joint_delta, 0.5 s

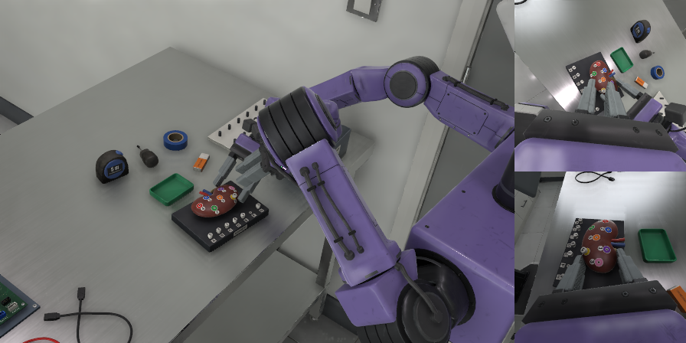R joints 102 -1 14 54 -151 72 -149, 611 0 50, -7 82 -57, 98 17 12, 58. L joints 129 -2 49 96 69 82 117, 544 34 155, 54 36 -76, 72 -66 20, 20. Torso joints 710. Camera -84 771 981, 48 -60 -64, -73 -67 8

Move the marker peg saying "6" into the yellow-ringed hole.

R499501502504506491501514 L502500500500502502498500
